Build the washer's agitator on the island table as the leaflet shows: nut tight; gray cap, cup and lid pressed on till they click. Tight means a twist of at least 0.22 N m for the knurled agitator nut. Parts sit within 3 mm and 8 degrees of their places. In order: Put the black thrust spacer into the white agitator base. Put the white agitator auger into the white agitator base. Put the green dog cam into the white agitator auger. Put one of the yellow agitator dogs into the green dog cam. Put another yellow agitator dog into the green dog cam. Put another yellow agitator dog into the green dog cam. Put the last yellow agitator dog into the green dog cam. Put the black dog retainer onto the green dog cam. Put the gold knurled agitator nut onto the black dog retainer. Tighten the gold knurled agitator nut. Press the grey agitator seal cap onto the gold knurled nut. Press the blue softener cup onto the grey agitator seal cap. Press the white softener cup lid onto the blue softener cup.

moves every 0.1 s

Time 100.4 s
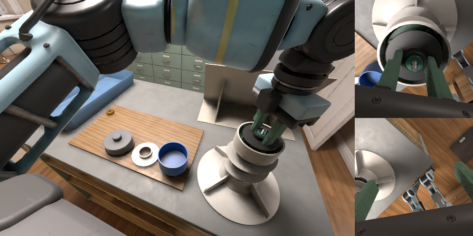C542 R606543268500600500554500416110e631517201 L549562305500600500523500403033e472508306 E523542

hold
hold
hold
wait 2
L500487501
L498474502500499500508
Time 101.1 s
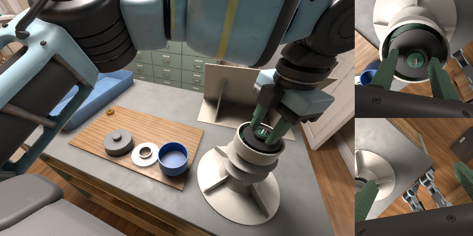C542 R606543268500600500554500416110e631517201 L549558305500600500523500403044e472507306 E523542

L488473507500497500500
L476480515500495500500
L461494524500491500500e462494513
L450507531500488500500e451497516
L445516533499486500500e446504517
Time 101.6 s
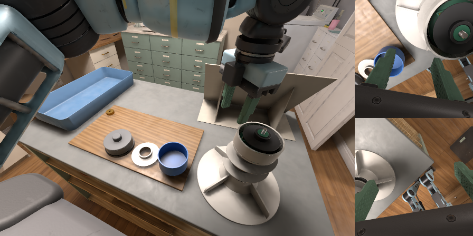C542 R606543269500600500554500416110e631517201 L530554317500600500538500407052e456503310 E523542

L445520533499486500500e447509515
L447522533500487500500e450511511
L447522533500487501500e451512507
L447522532500487501500e454515505
L447522532500487500500e455515502
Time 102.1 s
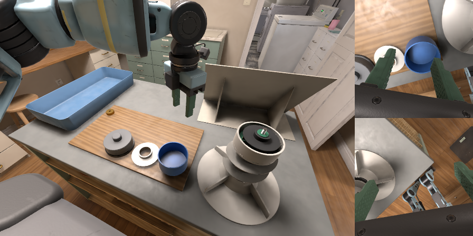C542 R606543268500600500554500416110e631517201 L501566335500600500560500420052e428510316 E523542

L447523533500487500500e457515499
L447522533500486500500e460516497
L447522533500486501500e463516495
L447522532500487501500e467516494
L447522533500487500500e470515493
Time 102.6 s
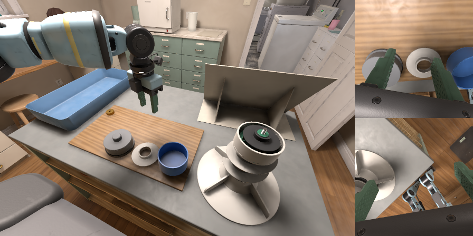C542 R606543268500600500554500416110e631517201 L472578353500600499578499438052e407519314 E523542

L447521533501487500500
L447521533501487501500
L447522533500487501500
L448523533500487500500e487512496
L447523534501486500500
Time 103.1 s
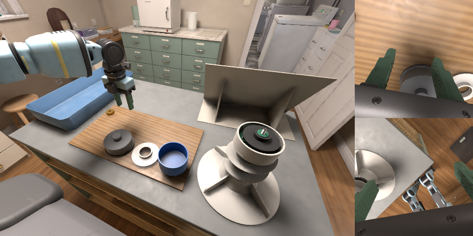C542 R606543269500600500554500416110e631517201 L442590371500600499591499459052e396527311 E523542

L447521534501486500500
L448522533500487500500
L452521530501488501500
L460520526501490501500e510511508
L475518517501494500500
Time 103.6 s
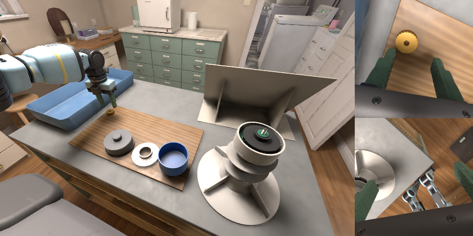C542 R606543268500600500554500416110e631517201 L417602386500600499598500481052e396535313 E523542

L490517508501497500500
L498511503
hold
L501500500
hold
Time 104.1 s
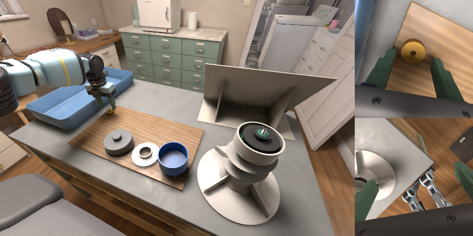C542 R606543268500600500554500416110e631517201 L415606388500600500598500482052e398537314 E523542

L500501500
L500508500
L500516500
L500518501
L500516500
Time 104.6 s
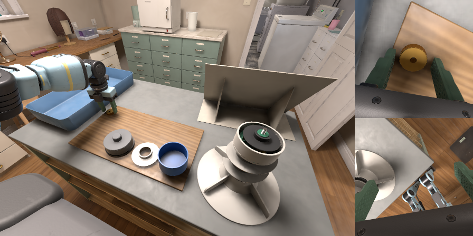C542 R606543268500600500554500416110e631517201 L415612388500600500598500482052e398540314 E523542

L500509500
L500503500
hold
L500500500500500500479
hold
hold
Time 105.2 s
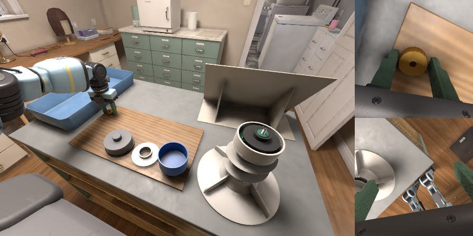C542 R606543268500600500554500416110e631517201 L415614388500600500598500482037e399541314 E523542

hold
hold
hold
L503489498500499500490
L509477494500498500500
L523473486500495500500e492480495
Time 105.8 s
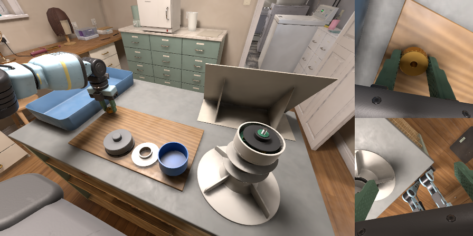C542 R606543268500600500554500416110e631517201 L418607386500600501599500485037e397539313 E523542

L537475476499491500500
L547476470499488500500
L551477468500487500500
L552477468500487500500e504485500
L552477468499487500500e510482502
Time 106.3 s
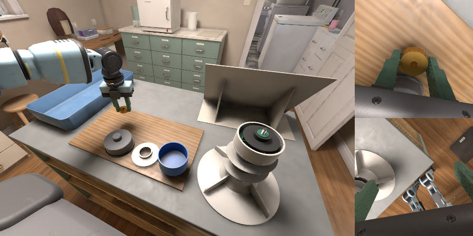C542 R606543269500600500554500416110e631517201 L444595370500600501600500507037e395529311 E523542

L552477467499487500500e514483504
L552477467500487500500e516483504
L552477468500487499500e520482505
L552477468500487499500
L552477468499487500500
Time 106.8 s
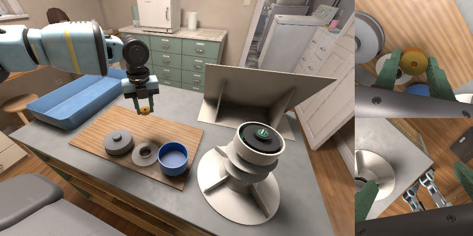C542 R606543269500600500554500416110e631517202 L473582352500600501595500531037e405520313 E523542

L552477468499487500500e533482506
L551477468500487500500e534479503
L551477469500487500500e538478501
L551478468500487500500
L552477469500487500500
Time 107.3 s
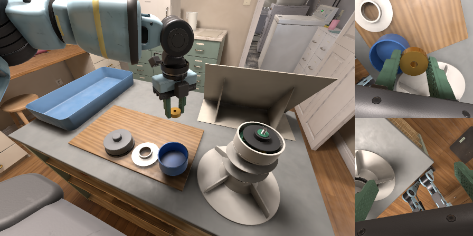C542 R606543268500600500554500416110e631517201 L501570334499600500585500553037e425509315 E523542

L552477469500487500500
L551477469500487499500e545481491
L551477469501487499500e546481487
L552477468501487500500e548484484
L552478468500488500500e549487481
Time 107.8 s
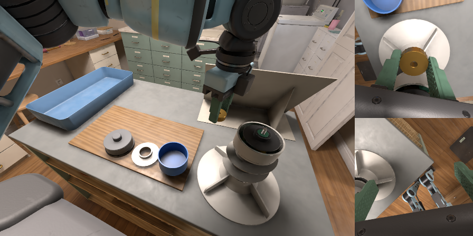C542 R606543268500600500554500416110e631517202 L529557317499600500569500572037e450500310 E523542

L551478469500488499500e548490479
L546481472500489499500e543493478
L537487477500490500500
L523498485500494500500
L511508494
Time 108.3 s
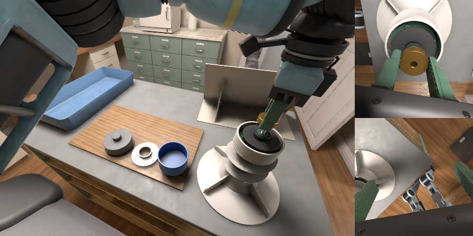C542 R606543268500600500554500416110e631517202 L549551305499600500556500583037e471497299 E523542

L503509499500499499500
hold
hold
hold
L500500500
L500501500
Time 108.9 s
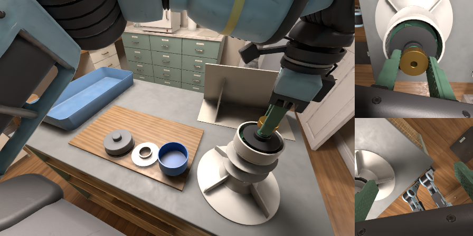C542 R606543268500600500554500416110e631517201 L549553305500600500556500583037e472498300 E523542

L500502500
L500504500
L500507500
L500508500
L500507500
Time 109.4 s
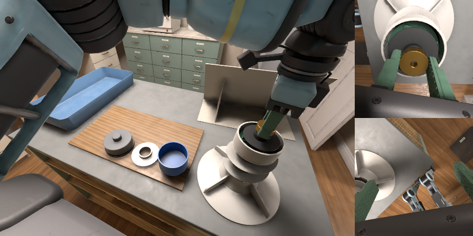C542 R606543268500600500554500416110e631517201 L549556305500600500556500583037e472499301 E523542

L500505500
hold
hold
hold
L500501500500518501500
L500501500500537500500e500506505
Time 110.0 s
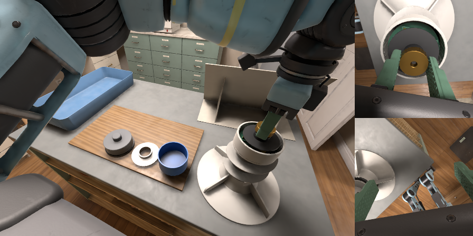C542 R606543268500600500554500416110e631517202 L549557305500600500570500572037e472500301 E523542

L500502500500549500500
L500502499500555500500e499510507
L500502499499557500500
L500502499499557501500
L500501499499557500500e502511506
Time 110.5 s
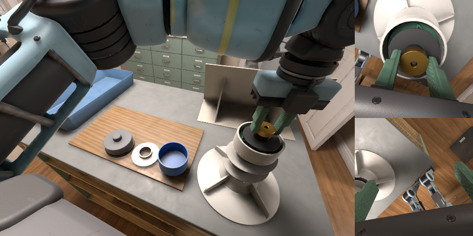C542 R606543268500600500554500416110e631517201 L549557305501600501598500478037e472506305 E523542

L500501499499557501500
L500501499499558501500
L500501499499557501500e502510504
L500501499499557500500
L500501499499558500500
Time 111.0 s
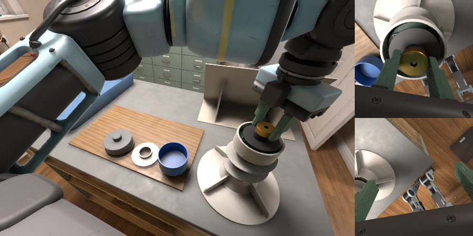C542 R606543269500600500554500416110e631517201 L549557305500600500527500404037e472511308 E523542

L500501499500558500500e502508503
L500501499500557500500
L500501499499557501500
L500501499499557501500e503509502
L501501499499557500500
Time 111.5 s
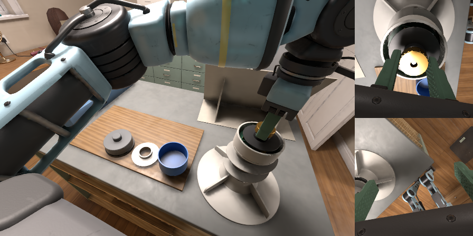C542 R606543269500600500554500416110e631517201 L549558305500600500428500431037e473516309 E523542

L501501499499557500500e501508502
L501501499499557500500
L501501498499558501500e501507501
L501501499499558501500
L501501499499557501500e502505500
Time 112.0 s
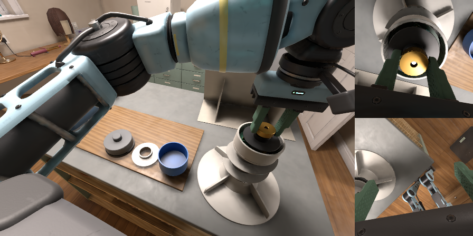C542 R606543269500600500554500416110e631517201 L549558305500600500405500530037e474520310 E523542

L501501499499557501500
L501501499500555500500
L501501499500539500500
L501501499500523500500e501501500
L501501499500516500500
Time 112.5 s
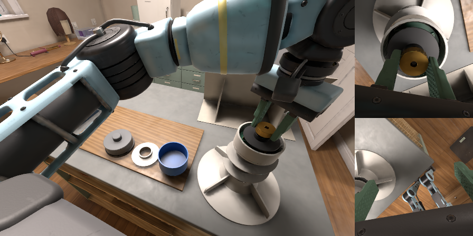C542 R606543269500600500554500416110e631517201 L549558305500600500450500586037e475522311 E523542

L501501499500514500500
L501501499500514500500
L501501499500510500510
L501501499500490500508
L501501499500467500500e500491498
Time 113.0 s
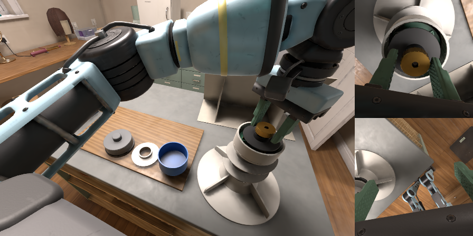C542 R606543268500600500554500416110e631517202 L549558304500600500452500587045e475523311 E523542

L500500500500451500500e495483497
L499499501500443500500e496484497
L499500501500441500500
L500500500500441500500e498492498
L500501500501441500500
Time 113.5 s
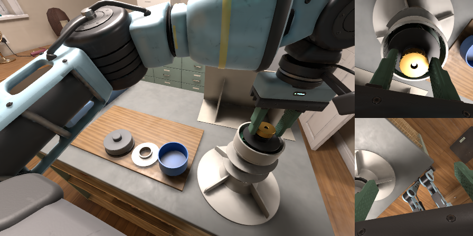C542 R606543268500600500554500416110e631517201 L549558305500600500400500500045e473517309 E523542

L500500500501441500500e498490497
L500500500500441500500
L499499500500441500500e498491497
L500500500500444500500
L500500500500447500500
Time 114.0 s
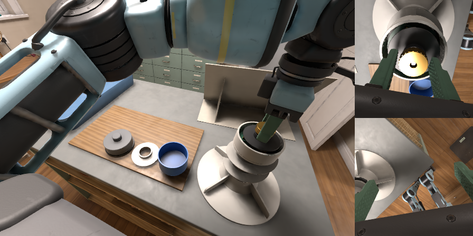C542 R606543268500600500554500416110e631517201 L549558305500600500454500411045e473512308 E523542

L500500500500446500500
L500500500501443500500e499491496
L500500500501441500500
L500500500500440500500e499489495
L500500500500441500500
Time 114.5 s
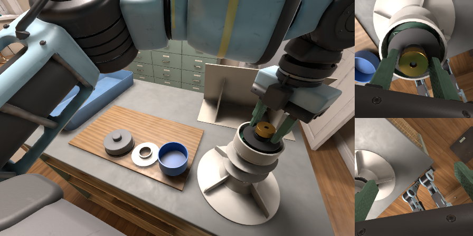C542 R606543269500600500554500416110e631517202 L549558305500600500557500418045e472508306 E523542

L500499501500441500500e499488494
L500500501500441500500
L500500500501441500500e499487492
L499500500501441500500
L500500500501441500500e499486490
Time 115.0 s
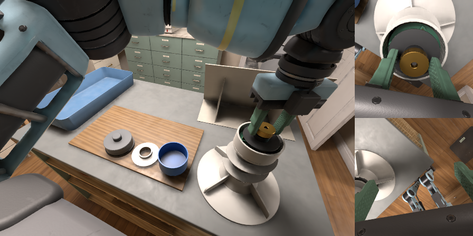C542 R606543269500600500554500416110e631517202 L549558305500600500599500514045e472501302 E523542

L500500500500440500500
L500500500500441500500e501487489
L500500500501445499500
L500499500501452500485
L500500500500481500500
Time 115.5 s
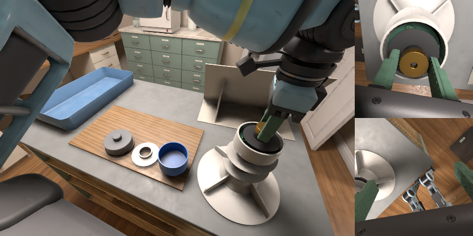C542 R606543269500600500554500416110e631517202 L549558305500600500544500590037e473495297 E523542

L500500500500518500500e498510509
L500500500499544500500
L500500500499555500500
L500500500499559500500
L500500499499559500490
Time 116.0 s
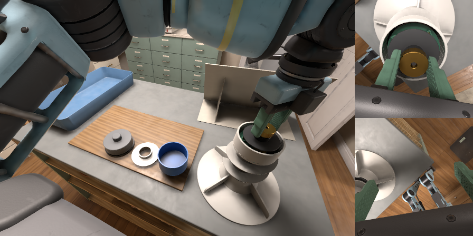C542 R606543268500600500554500416110e631517201 L549558305500600501597500523037e472502303 E523542

L500500499499559500500e500513508
L500500499499560500500
L500500499499560500500e502511506
L500500499499559501500
L500500499499557501500
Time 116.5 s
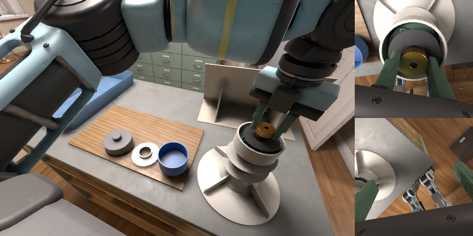C542 R606543268500600500554500416110e631517201 L549558305500600500564500423037e472509307 E523542

L500500499499554500500e501507503
L500500499500553500500e500502501
L500500499500556500500
L500500499499559500500e501508503
L500500499499560500500
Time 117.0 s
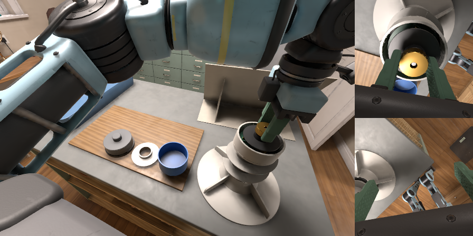C542 R606543268500600500554500416110e631517201 L549558305500600500464500407037e473513308 E523542

L500500499499559500500e501508503
L500500500499559501500
L500500500499560501500
L500500500499560500500e502507502
L500500500499559500500
